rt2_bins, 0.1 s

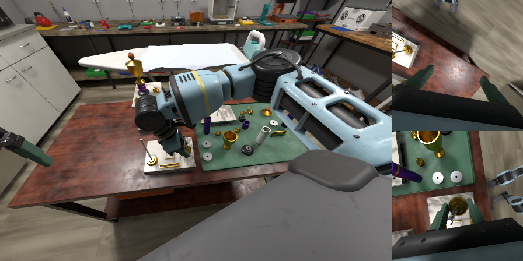R 465 -114 93, -9 -37 -92, -97 25 -1, 43. L 476 265 246, 0 0 -100, 0 100 0, 110. Base. Head -26 49. Camera 208 -33 507, 59 -29 -76, -44 -90 0

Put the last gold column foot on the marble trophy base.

0 128 128 119 128 128 128 161 128 128 128 128 128 128 0 128 128 128 128 128
